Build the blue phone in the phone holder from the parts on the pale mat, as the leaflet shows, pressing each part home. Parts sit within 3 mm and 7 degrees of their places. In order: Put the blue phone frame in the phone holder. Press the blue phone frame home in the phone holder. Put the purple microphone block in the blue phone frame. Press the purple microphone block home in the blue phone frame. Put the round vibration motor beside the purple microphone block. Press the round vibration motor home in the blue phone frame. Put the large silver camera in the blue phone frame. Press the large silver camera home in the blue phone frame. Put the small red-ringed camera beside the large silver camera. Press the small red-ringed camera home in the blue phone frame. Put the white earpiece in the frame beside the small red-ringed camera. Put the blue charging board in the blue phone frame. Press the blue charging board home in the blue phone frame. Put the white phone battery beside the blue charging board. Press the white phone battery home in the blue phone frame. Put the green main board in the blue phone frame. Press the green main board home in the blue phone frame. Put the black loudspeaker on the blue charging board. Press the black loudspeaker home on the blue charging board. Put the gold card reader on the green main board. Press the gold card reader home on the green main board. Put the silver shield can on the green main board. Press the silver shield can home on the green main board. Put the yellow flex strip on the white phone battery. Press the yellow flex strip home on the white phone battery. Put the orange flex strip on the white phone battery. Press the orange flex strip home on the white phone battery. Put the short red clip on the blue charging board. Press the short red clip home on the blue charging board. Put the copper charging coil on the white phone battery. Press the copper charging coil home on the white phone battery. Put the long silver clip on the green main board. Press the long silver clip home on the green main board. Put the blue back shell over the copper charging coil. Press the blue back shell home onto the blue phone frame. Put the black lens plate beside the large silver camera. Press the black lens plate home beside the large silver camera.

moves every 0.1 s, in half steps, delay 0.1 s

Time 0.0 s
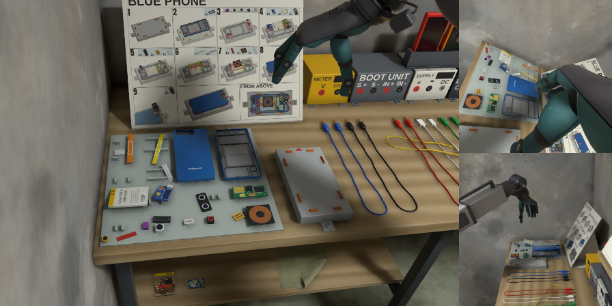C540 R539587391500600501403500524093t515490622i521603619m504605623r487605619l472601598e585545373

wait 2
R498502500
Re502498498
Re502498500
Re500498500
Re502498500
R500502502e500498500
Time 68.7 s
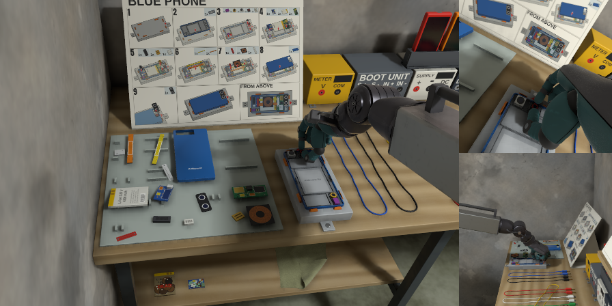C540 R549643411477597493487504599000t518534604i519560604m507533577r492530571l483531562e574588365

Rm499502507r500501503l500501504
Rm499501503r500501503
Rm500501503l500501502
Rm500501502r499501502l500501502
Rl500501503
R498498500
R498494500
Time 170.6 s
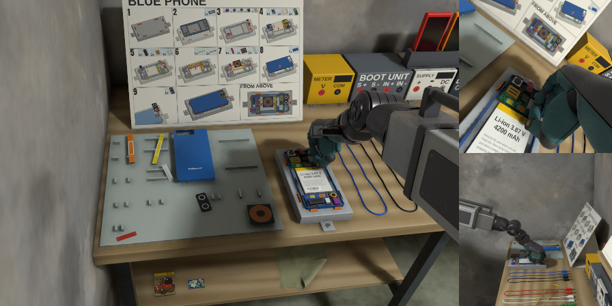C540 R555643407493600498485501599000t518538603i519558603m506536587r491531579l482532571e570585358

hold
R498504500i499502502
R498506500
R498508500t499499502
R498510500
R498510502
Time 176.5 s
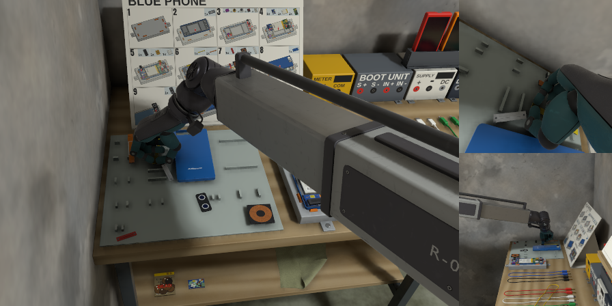C540 R470649405501600496400502506000t518538604i520556603m506534583r492530575l482531566e509592389

Rm500498496r500499496l501500497
Rm500499496r500499496l501500497
hold
R500494500i501497498m500500497r500500496
R500484500
R507468495
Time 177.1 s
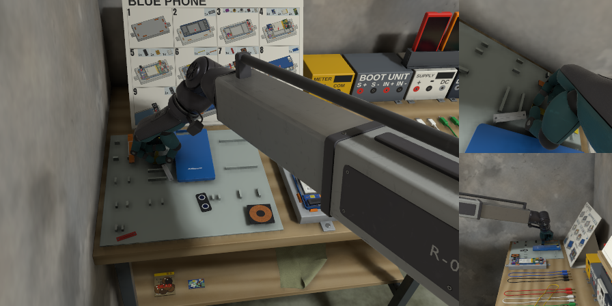C540 R470648405501600496400502506000t517538604i519555604m507533577r492529570l483531562e509590389

R521450490500498500500
R544448485500496500500
R568458478498494500500
R586474472498492498500
R593488469498492498500
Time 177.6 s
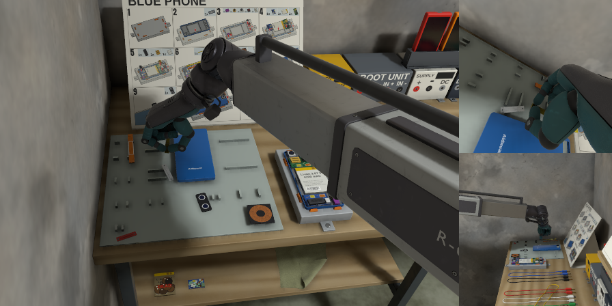C540 R481637401501600496400502503000t517538604i520555604m507533576r492529569l483531561e522581384

R595498468498492500500
R595502468496492499500
R595502470497492497500
R595502470498492498500
R595502468498492498500
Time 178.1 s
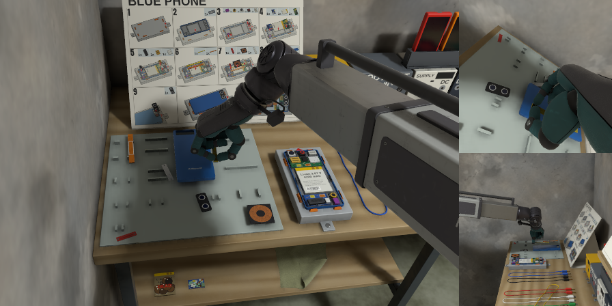C540 R507636393502600495400502496000t517538604i520555604m507533576r492529569l483531561e544580377

R597502468497492497500
R597502470497492497500
R595502470497492497500
R593502469498492498500
R593502469498492498500
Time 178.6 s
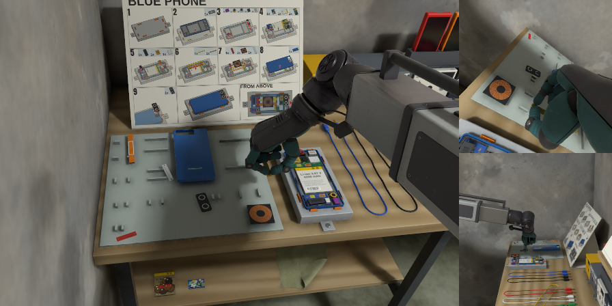C540 R533636385503600493401502489000t517538604i520555604m507533576r492529569l483531561e565580371

R582506473497494497500
R564512481497494497500
R539516488
R517518496
R502514498
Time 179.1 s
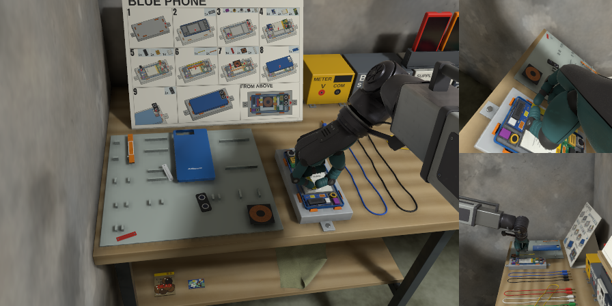C540 R550638380504600492401503485000t517538604i520555604m507533576r492529569l483531561e576582368

hold
hold
hold
R495508503494500499500
R494516507490500498500
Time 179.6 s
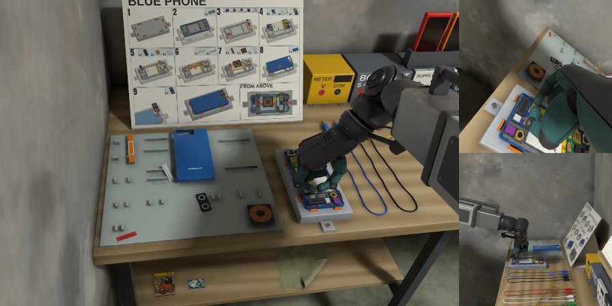C540 R550640380505599491401503485000t517538604i520555604m507533576r492529569l483531561e576583369

R495516505
R498510502
R498506500
hold
hold
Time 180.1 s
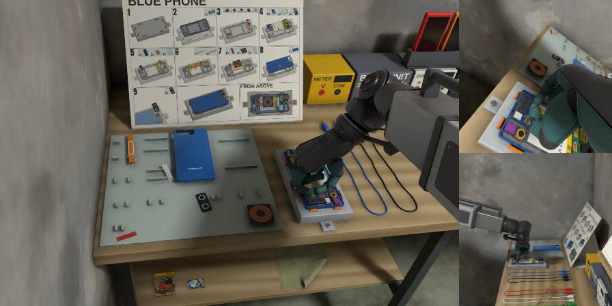C540 R549643381505599488401503484000t517538604i520555604m507533576r492529569l483531561e575586371

R498500500t501504498m500500499r500500498
hold
hold
hold
R500502500502500500500
hold
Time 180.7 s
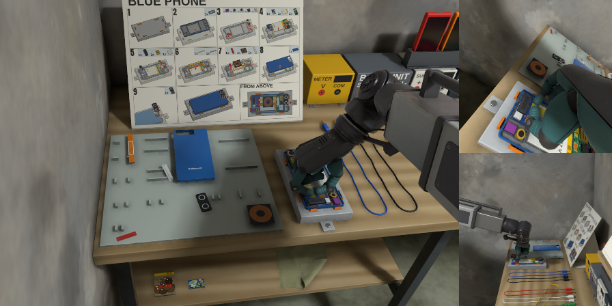C540 R549643381505599488401503484000t518538604i520555604m507533576r492529569l483531561e576586371

Rt501503498
Rt500501499i500499499r500500499
Rt500499500i500501500r500500501l500500501
Rr499500500l500500499
Rt500498500r500500499l500500499
